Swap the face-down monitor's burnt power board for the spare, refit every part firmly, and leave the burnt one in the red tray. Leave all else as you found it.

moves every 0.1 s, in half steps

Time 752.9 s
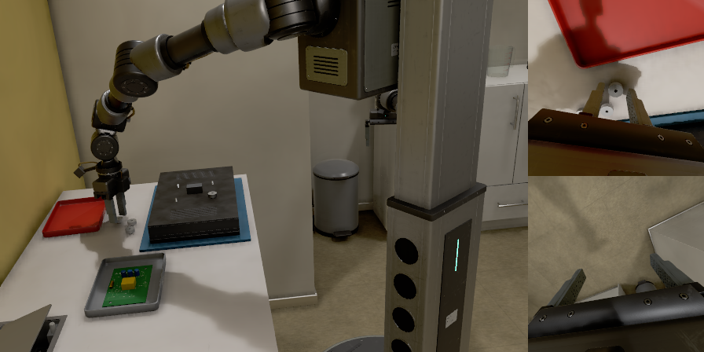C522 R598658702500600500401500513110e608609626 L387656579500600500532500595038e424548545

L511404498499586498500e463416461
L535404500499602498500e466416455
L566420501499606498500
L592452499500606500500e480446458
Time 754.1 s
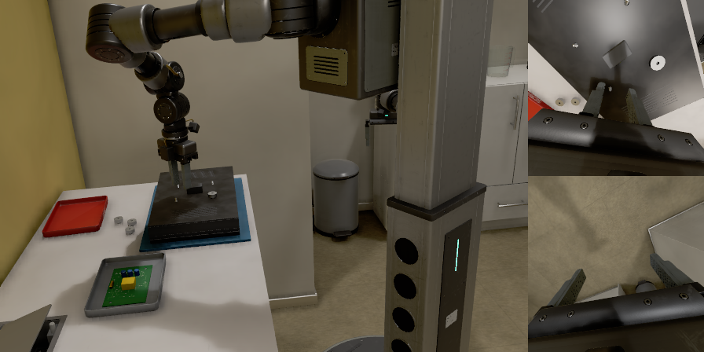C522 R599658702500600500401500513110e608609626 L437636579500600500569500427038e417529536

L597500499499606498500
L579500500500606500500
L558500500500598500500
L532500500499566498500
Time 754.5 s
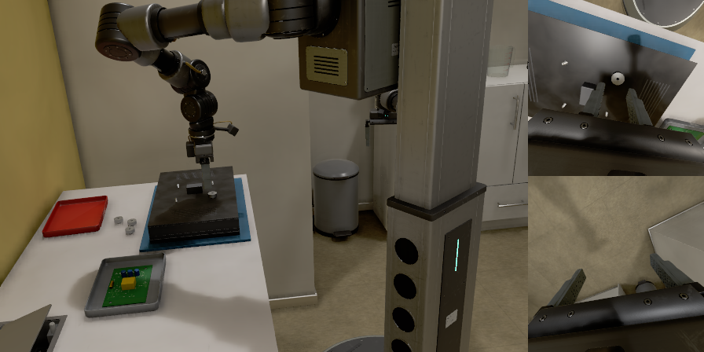C522 R599658702500600500401500513110e608609626 L453636579499600500506500400038e420529545

L513500499499530498500
hold
hold
L500514500500504500500
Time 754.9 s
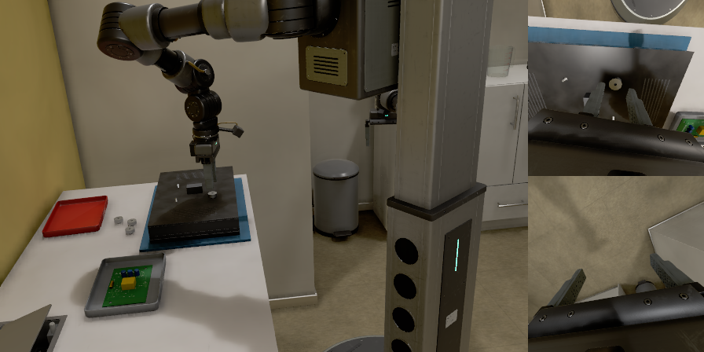C522 R598658702500600500401500513110e608609626 L455636579500600500493500400038e420529546

L501528502500508500500
L500538500500512500500e508524509
L500536500502514499500e506520506
L500530500502514499500
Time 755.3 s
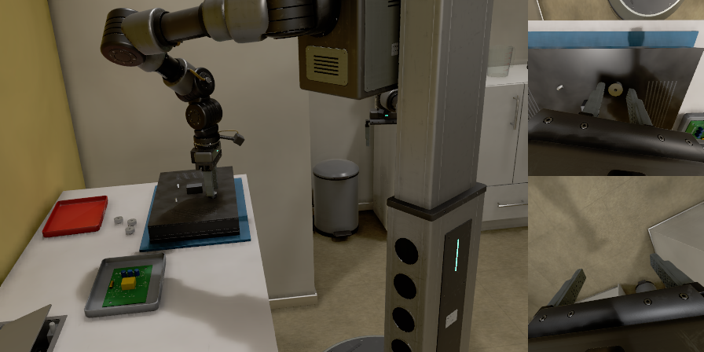C522 R599658702500600500401500513110e608609626 L455642580500600500485500401038e421533547

L502522499500512500500
L500512500500508500500
hold
hold
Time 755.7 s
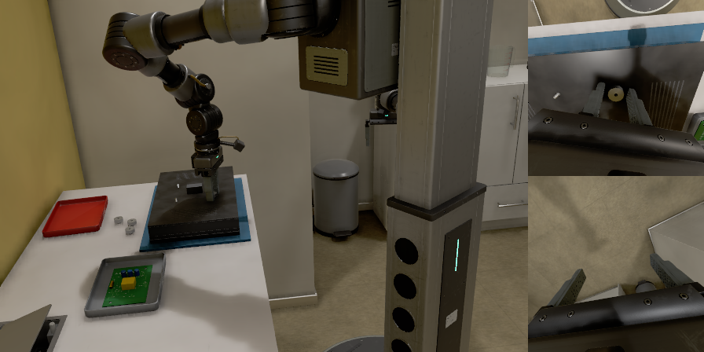C522 R599658702500600500401500513110e608609626 L455645580500600500479500402038e422535548

hold
L502500499500500500482
hold
hold
hold
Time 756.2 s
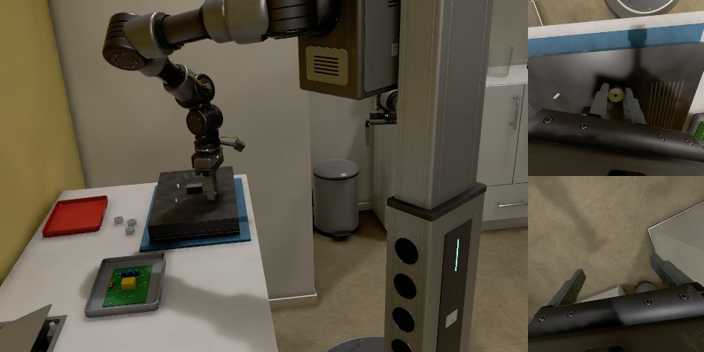C522 R599658702500600500401500513110e608609626 L455645580500600500479500402023e422535548

hold
hold
L500498500500488500500
L500498500500466500500
L500498500500436500500
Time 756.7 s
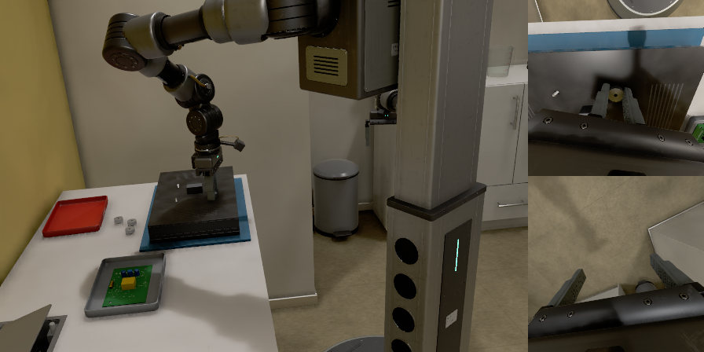C522 R598658702500600500401500513110e608609626 L455645580500600500488500401023e422535547

L499498498500406500500
L499498498500386500500
L499498498500376500500
L499498498500376500500e500516488
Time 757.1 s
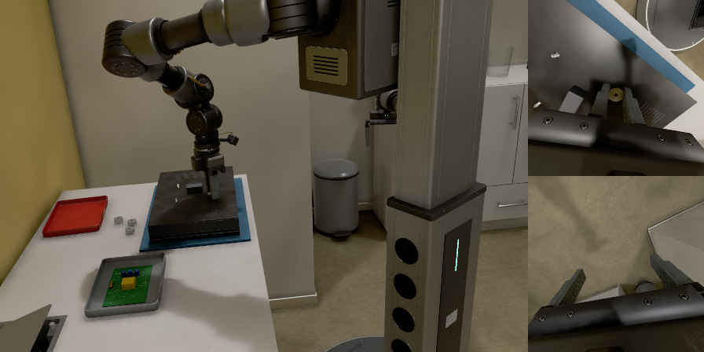C522 R599658702500600500401500513110e608609626 L455645580501600500554500416023e421539544

L501498497500376500500
L501498497498376501500
L501498497498376501500
L501498497500374500500
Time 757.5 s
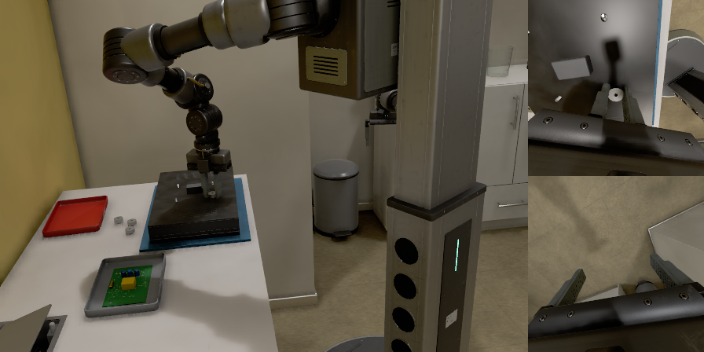C522 R598658702500600500401500513110e608609626 L455645580500600500599500484023e421542541

L502498496500376500500e500514488
L502498496500376500500
L502498496500376500500
L503498498499376498500
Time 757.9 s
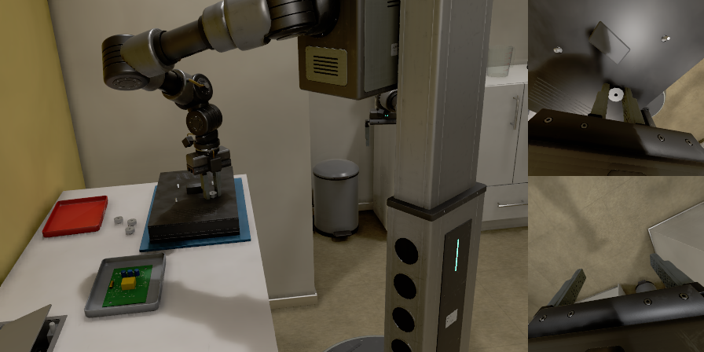C522 R598658702500600500401500513110e608609626 L455645580500600500579500561023e421545539

L503498498499376498500e502514492
L503498498499376498500
L503498498500376500500
L503498498500376500500
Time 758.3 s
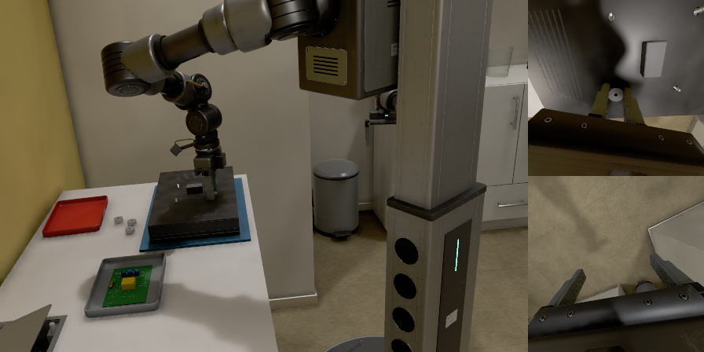C522 R598658702500600500401500513110e608609626 L455645580500600500508500600023e422548537

L503498498500376500500e503514494
L504498500499376498500
L504498500499376498500
L504498500500374500500
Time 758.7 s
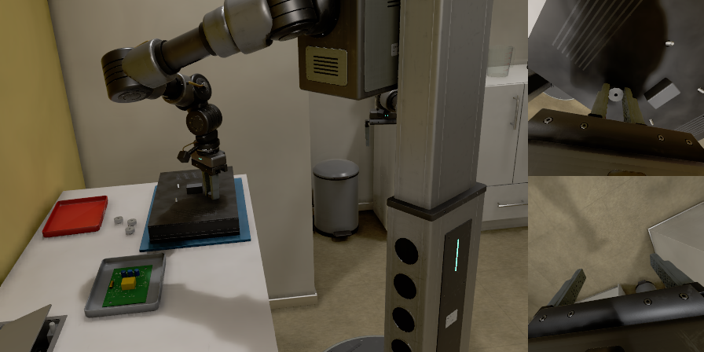C522 R598658702500600500401500513110e608609626 L455645579500600500432500573023e422551535

L503498501500376500500e501510495
L503498501502376499500e499494503
L503498501502376499500
L503498501500374500500e499500498
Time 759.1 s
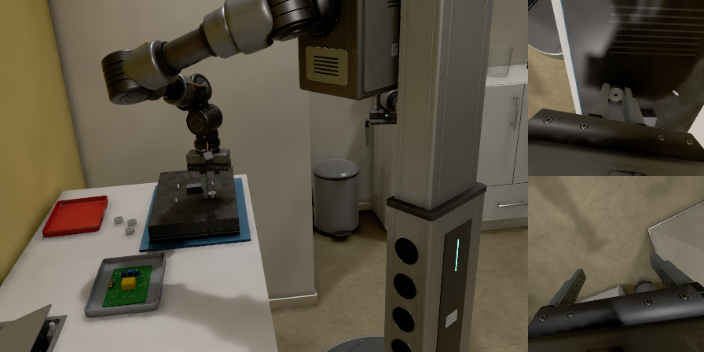C522 R599658702500600500401500513110e608609626 L455645579500600500400500499023e422552534

L503498501499374498500
L501498502499400498500
L501498502502444499500
hold
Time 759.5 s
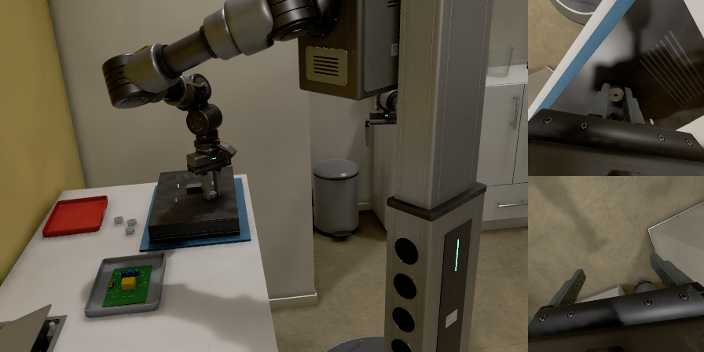C522 R598658702500600500401500513110e608609626 L455645579500600500421500439023e423554534

hold
L500498500500500500500
hold
hold
L500498500500522500509
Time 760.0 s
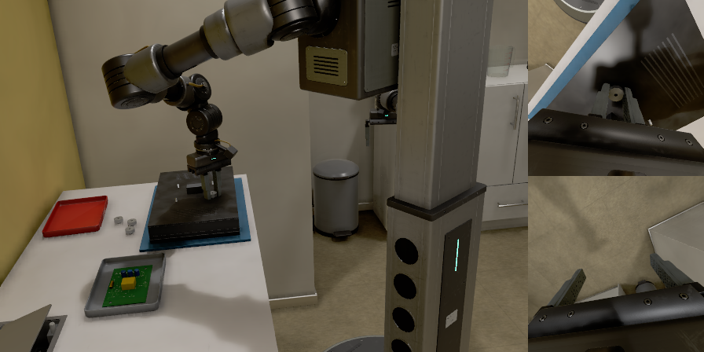C522 R598658702500600500401500513110e608609626 L455645579500600500421500438023e423554533

L500498500500548500500
L500498500500582500500
L502500499500606500500e496484509
L502500499500620500500
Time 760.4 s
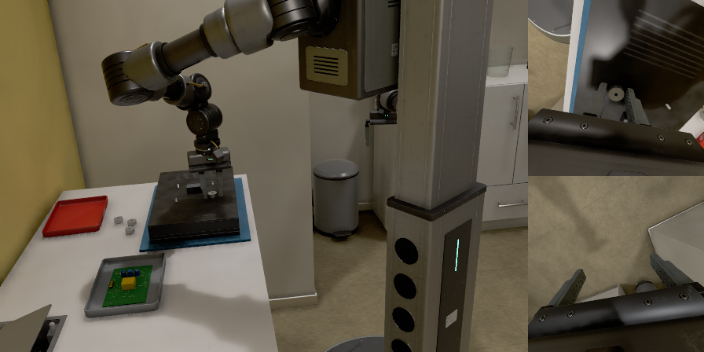C522 R599658702500600500401500513110e608609626 L455645579500600500400500490032e422553534

L500500500500622500500
L500500500500622500500
L500500500500622500500e497482511
L500500500500622500500
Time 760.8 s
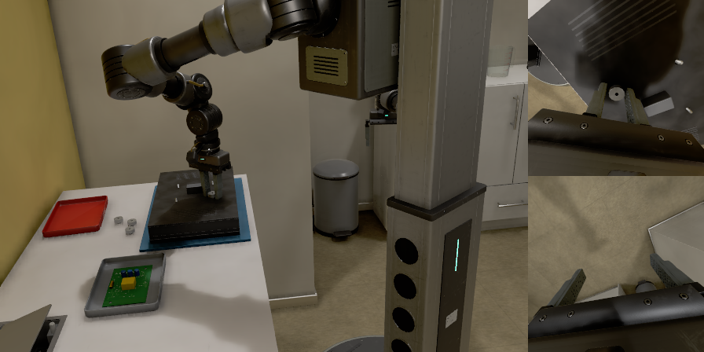C522 R599658702500600500401500513110e608609626 L455645579500600500425500566032e422550536

L500500500500624500500
L500500500500624500500
L500500500500624500500e495478512
L500498500500622500500
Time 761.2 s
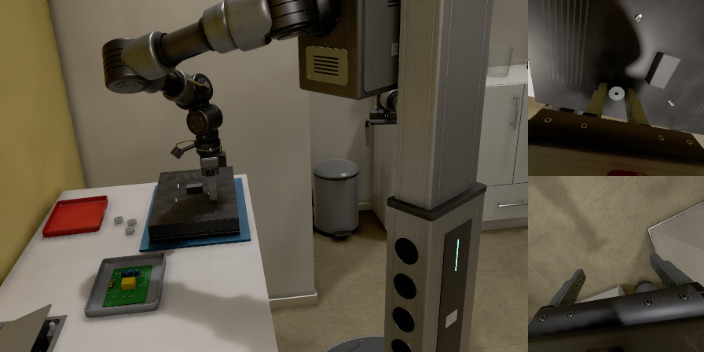C522 R598658702500600500401500513110e608609626 L455645579500600500497500600032e421547538

L498498501500622500500
L500500500500622500500
L500500500502622499500
L501500497502622499500e499482510
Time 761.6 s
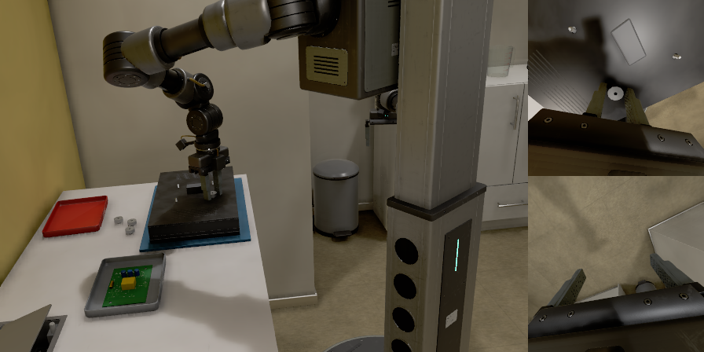C522 R599658702500600500401500513110e608609626 L455645580500600500571500570032e421543540

L499498498500622500500
L500500500500622500500
L501500502500624500500
L500500500500624500500e500478516
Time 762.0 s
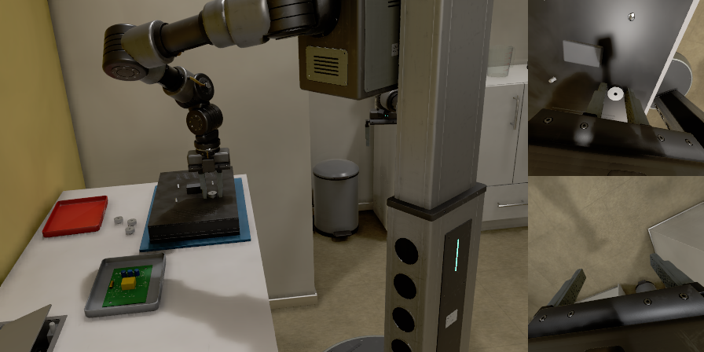C522 R599658702500600500401500513110e608609626 L455645580500600500600500496032e421540543

L500498500502622499500
L500498500500622500500
L502500499500622500500e501500502
L500500500500624500500
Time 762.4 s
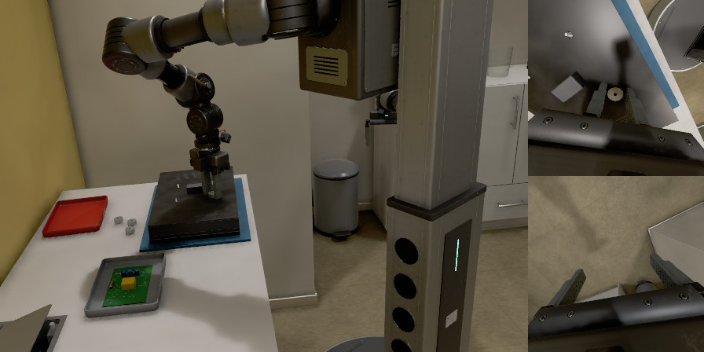C522 R599658702500600500401500513110e608609626 L455645580500600500565500424032e421537546

L499500498500622500500
L500500500500622500500
L500500500500616500500
L500500500500578500500
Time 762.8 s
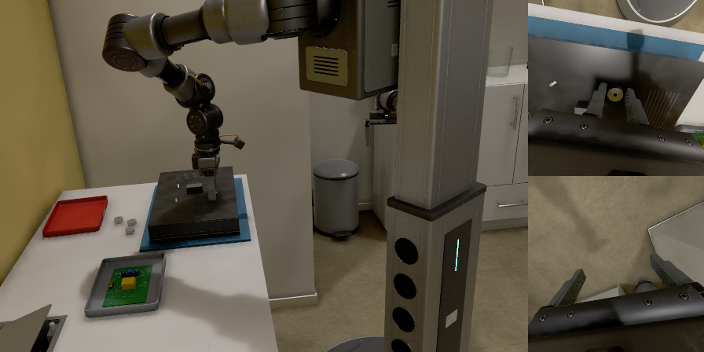C522 R599658702500600500401500513110e608609626 L455645580500600500493500400032e422535547

L500498500500534500500
hold
L499500498500500500500
hold
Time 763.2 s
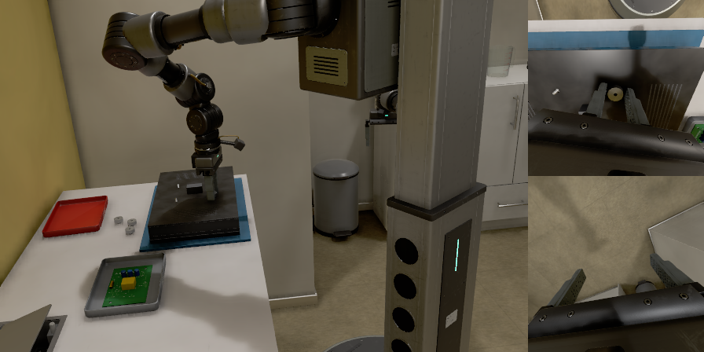C522 R599658702500600500401500513110e608609626 L455645579500600500486500401032e422535548

L500500500
L500500500500488500488
L500500500500466500500
L500500500500436500500
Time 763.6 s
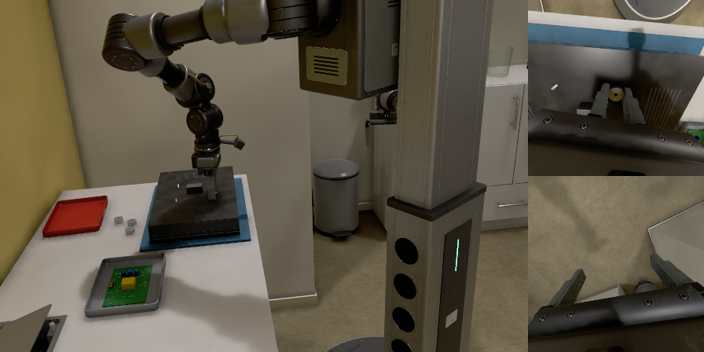C522 R599658702500600500401500513110e608609626 L455645580500600500500500400023e422535547

L500500500500408500500
L500500500500388500500e497514488
L499500498500378500500
L501500497500376500500
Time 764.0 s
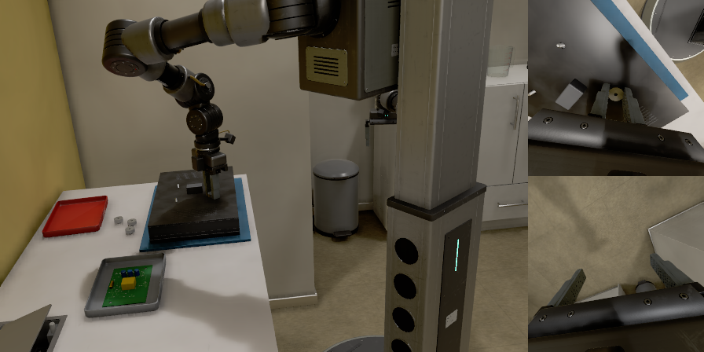C522 R599658702500600500401500513110e608609626 L455645580500600500567500426023e421538545

L501500497500376500500
L502500499500376500500e499516487
L502500499500376500500
L502500499500378500500
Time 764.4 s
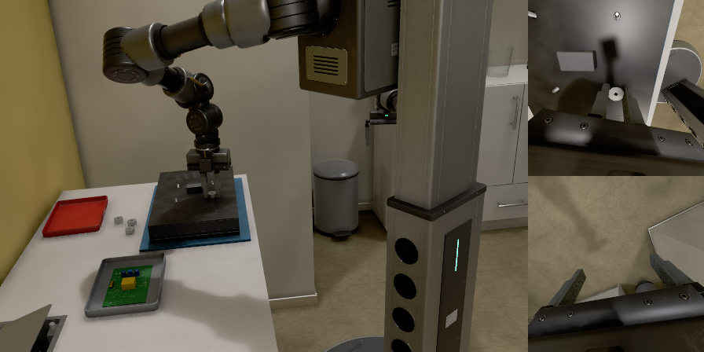C522 R599658702500600500401500513110e608609626 L455645580500600500600500499023e421541542

L502500499500378500500
L502500499500378500500e500516488
L502500499500378500500
L502500499500378500500
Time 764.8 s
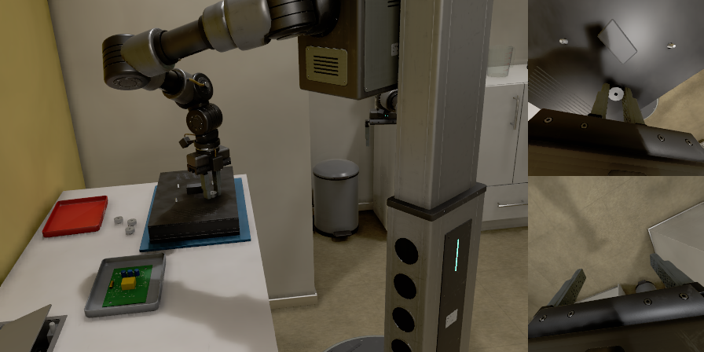C522 R598658702500600500401500513110e608609626 L455645580500600500570500571023e421545539

L502500499502376499500e502518487
L502500499502376499500
L502500499500378500500
L502500499500376500500e502514492
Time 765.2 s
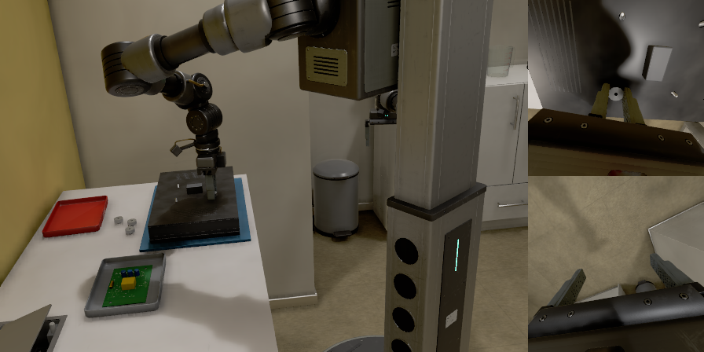C522 R598658702500600500401500513110e608609626 L455645580500600500495500600023e421548537

L502500499500376500500
L502500499500376500500
L502500499500378500500
L502500499500378500500e502514492
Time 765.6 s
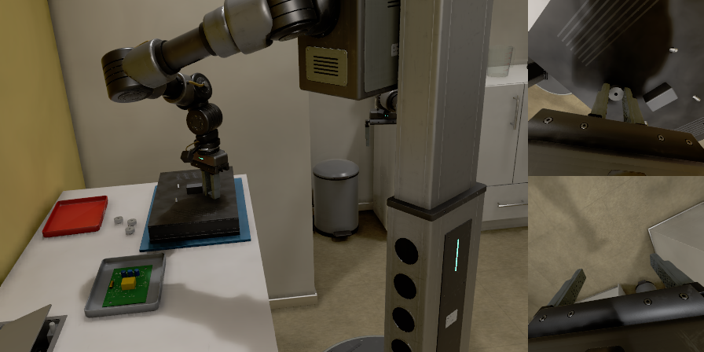C522 R598658702500600500401500513110e608609626 L455645580500600500424500565023e422551535

L502500499502378499500
L502502499502376499500e500502496
L502502499500378500500e499496503
L502502499499378498500
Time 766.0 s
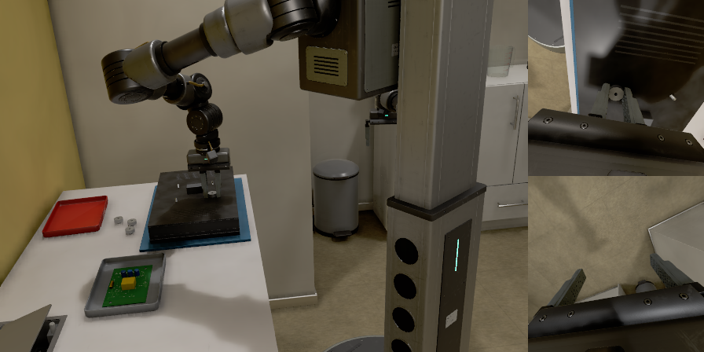C522 R599658702500600500401500513110e608609626 L455645580500600500401500489023e422552535

L502502499499378498500
L502502499499400498500e501508495
L502502499500444500500
hold
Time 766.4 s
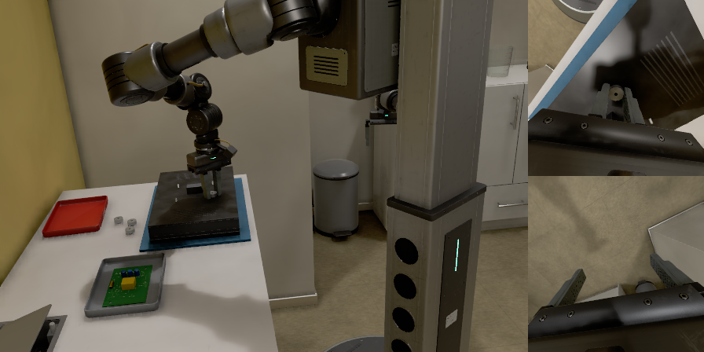C522 R599658702500600500401500513110e608609626 L455645580500600500421500438023e422553534

hold
hold
L500500500500500500500
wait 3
L500500500500524500509
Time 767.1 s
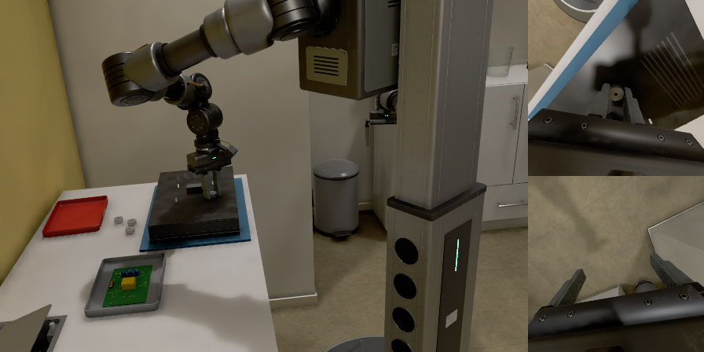C522 R599658702500600500401500513110e608609626 L455645580500600500421500439023e422553534

L502502499499550498500
L502502499499582498500
L500500500500604500500
L499498503502618499500e496482509
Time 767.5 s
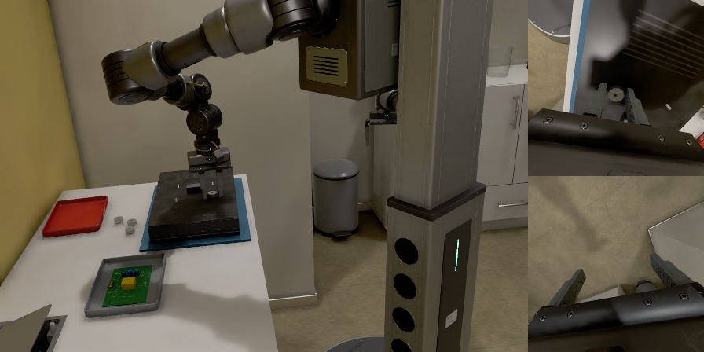C522 R598658702500600500401500513110e608609626 L455645579500600500400500490032e422552535

L500498500500624500500
L500500500500624500500
L502500499500622500500
L500500500500622500500e496482509
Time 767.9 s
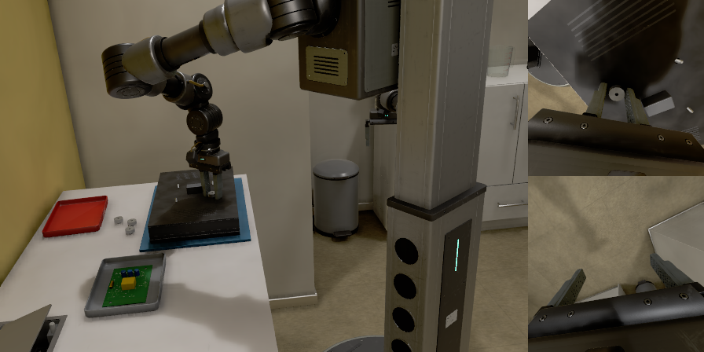C522 R599658702500600500401500513110e608609626 L455645579500600500425500566032e422549537

L500500500500622500500
L499500498500624500500
L500500500500622500500e497482511
L500498500502624499500
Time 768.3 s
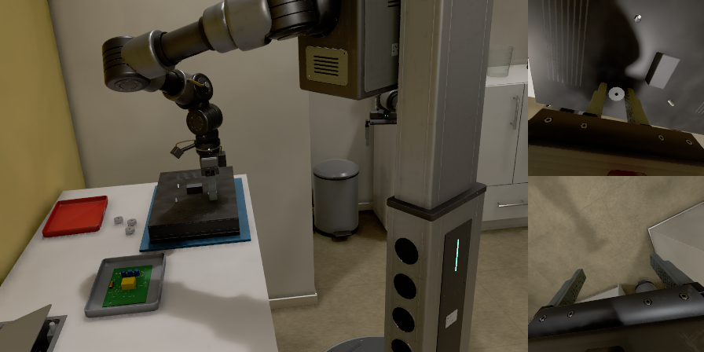C522 R599658702500600500401500513110e608609626 L455645579500600500498500600032e421546539

L500500500502624499500
L500500500500622500500
L500500500500622500500e500480516
L500498500500622500500
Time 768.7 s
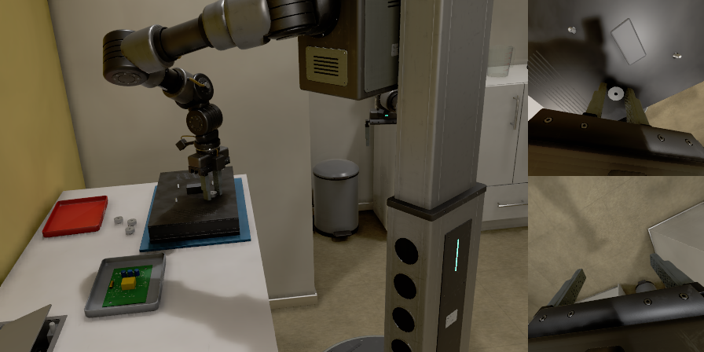C522 R598658702500600500401500513110e608609626 L455645580500600500572500570032e421543541

L500498500500622500500
L500500500500622500500
L500500500502622499500e502480515
L500500500502624499500
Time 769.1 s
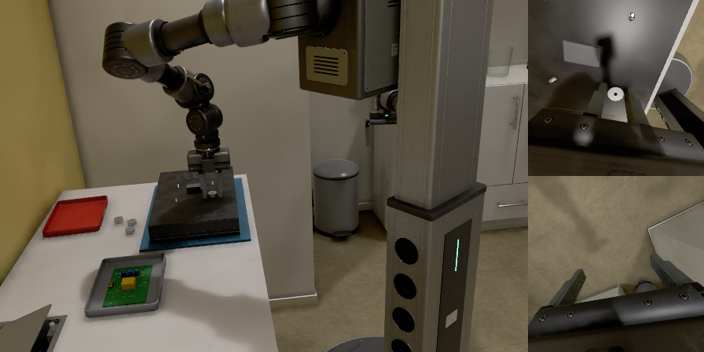C522 R599658702500600500401500513110e608609626 L455645579500600500600500495032e421539544

L500500500500624500500
L502500499500622500500e499496503
L500500500500624500500
L500500500500622500500
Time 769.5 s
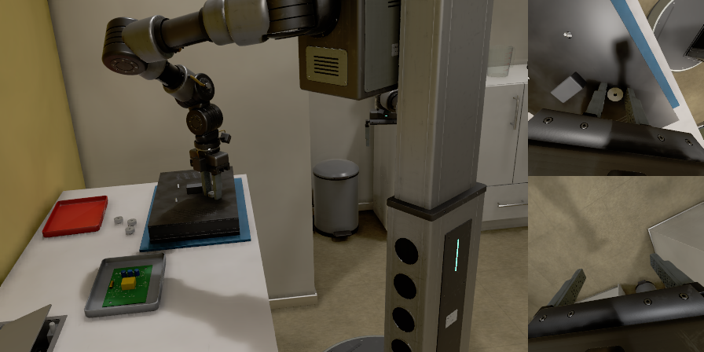C522 R599658702500600500401500513110e608609626 L455645579500600500565500424032e421537545

L500500500500624500500e499502498
L500498500500624500500
L499500498500616500500
L500498500500576500500
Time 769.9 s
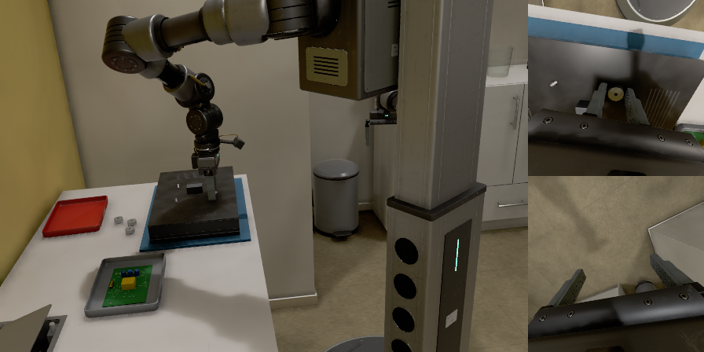C522 R598658702500600500401500513110e608609626 L455645580500600500492500400032e421536546

L502500499500534500500
hold
hold
L500500500500478500488
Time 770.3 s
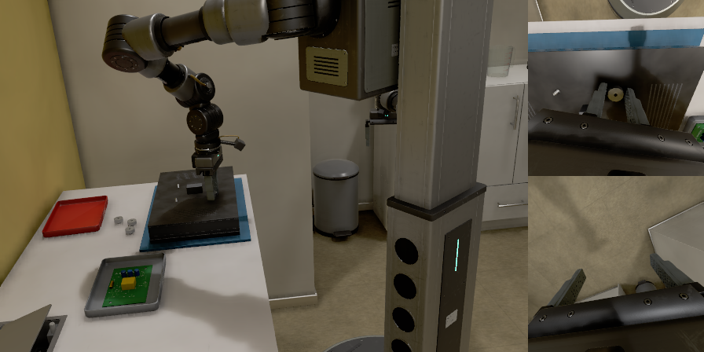C522 R599658702500600500401500513110e608609626 L455645579500600500485500401032e421536546

L500500500500452500500
L500500500500418500500
L499500498500394500500
L499500498500380500500
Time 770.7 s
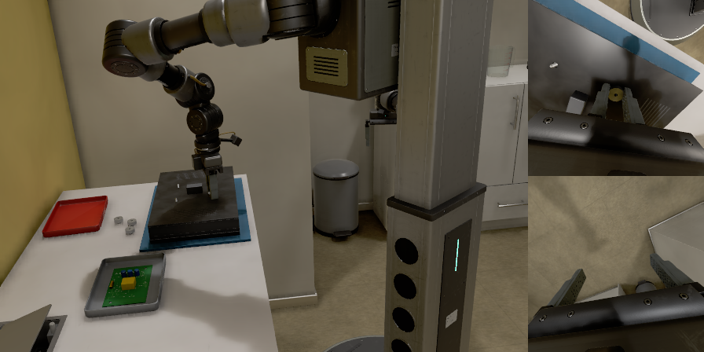C522 R599658702500600500401500513110e608609626 L455645580500600500541500409023e421538545

L499500498500376500500
L499500498500378500500
L501500497500378500500e499514487
L501500497500376500500
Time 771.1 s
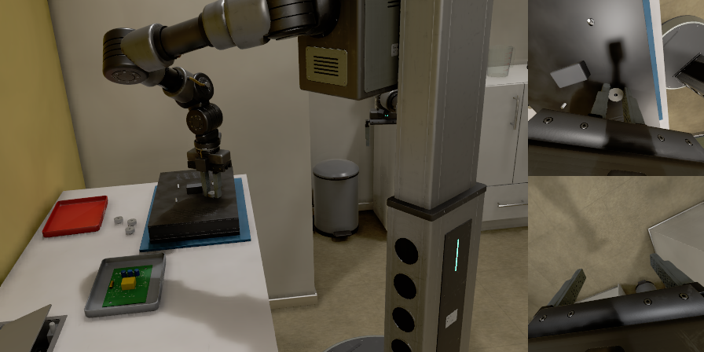C522 R599658702500600500401500513110e608609626 L455645580500600500594500467023e421542542

L501500497500376500500
L501502497500376500500
L502502496500376500500
L502502496500378500500e501514490
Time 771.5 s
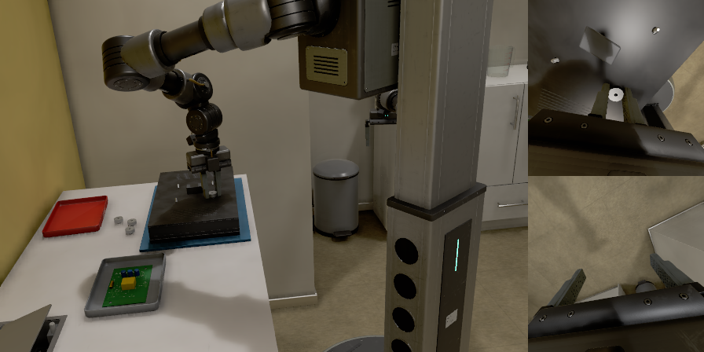C522 R598658702500600500401500513110e608609626 L455645580500600500588500548023e421545539

L502502496500378500500
L502502496499378498500
L503502498499376498500
L503502498499376498500
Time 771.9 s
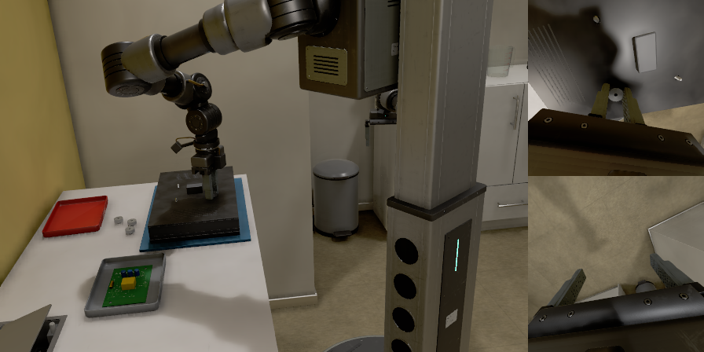C522 R598658702500600500401500513110e608609626 L455645580500600500525500597023e421548537

L503502498500378500500e502514492
L503502498500376500500
L504502500500378500500
L504502500499376498500
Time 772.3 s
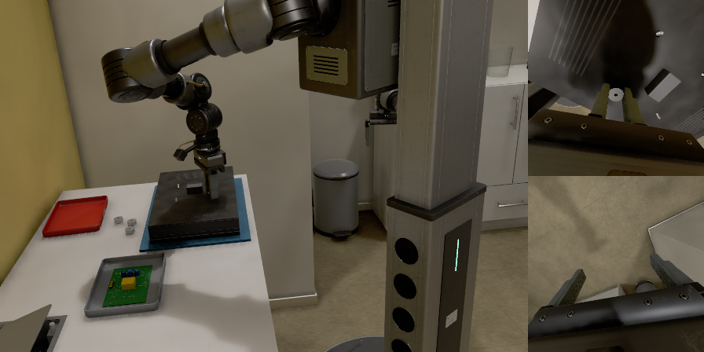C522 R598658702500600500401500513110e608609626 L455645579500600500447500585023e422551535

L504502500502378499500e503514494
L503502501502378499500e499496503
L503502501500378500500
L503502501499376498500e500502500
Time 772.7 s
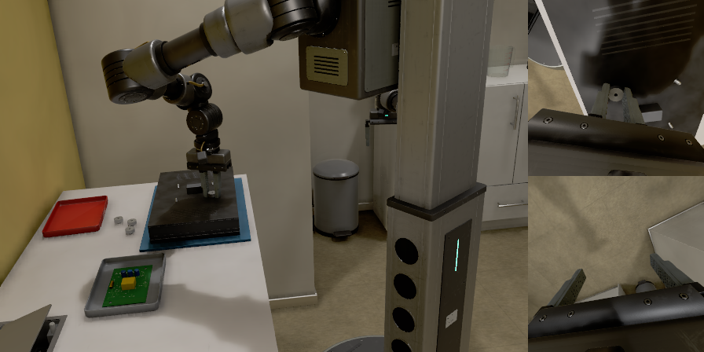C522 R599658702500600500401500513110e608609626 L455645579499600500402499519023e422552535

L503502501501378497500
L501502502502376499500e498496501
L501502502500384500500
L501502502500422500500
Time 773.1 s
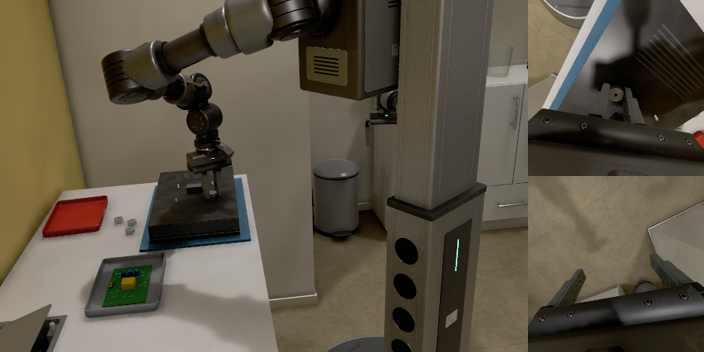C522 R599658702500600500401500513110e608609626 L455645579500600500417500444023e422552535

L501502502500466500500
hold
hold
L501502502500522500509
